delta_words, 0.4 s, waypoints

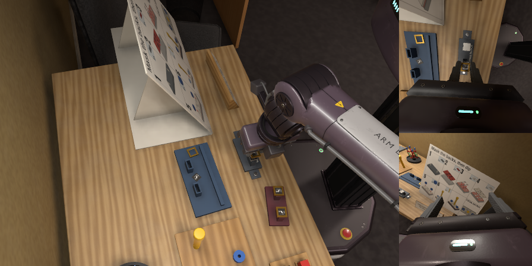R 89 438 791, -76 41 -50, -64 -36 67, 110. L 174 686 387, -6 98 20, 96 0 28, 22. Base. Camera 1607, 6 85 53, 100 -7 0

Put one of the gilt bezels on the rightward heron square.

R right 0 tipaway 0 L down 5 tipaway 0 close 3 B500501500
